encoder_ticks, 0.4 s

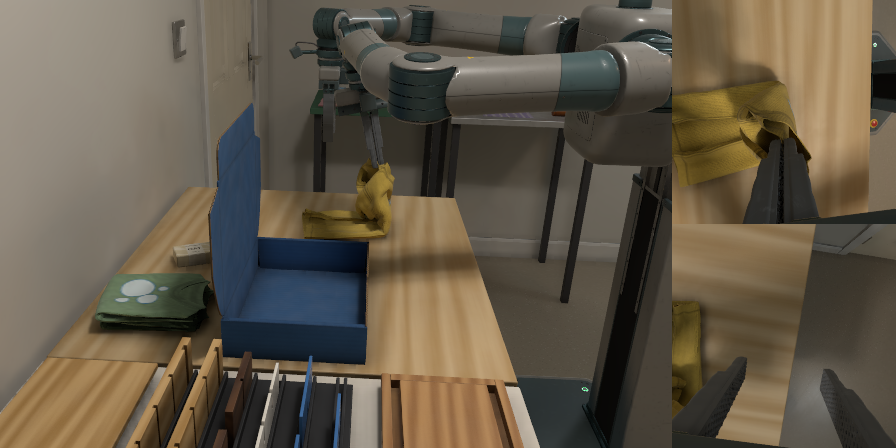R joints 92 34 -88 89 -89 93 -125, 668 -196 165, 0 0 -100, 0 -100 0, 79. L joints 87 17 -83 94 100 -98 -7, 550 12 157, -21 -2 -98, -97 -9 21, 2. Torso joints 699. Base. Camera 581 1382 557, 4 -93 -37, -100 -5 3
3095,2434,1046,3060,1039,3107,628,79,3039,2244,1103,3119,3181,934,1971,2,699,0,0,2048

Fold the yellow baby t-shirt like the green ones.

3095,2434,1046,3060,1039,3107,627,79,3040,2242,1104,3108,3186,929,1963,1,699,0,0,2048
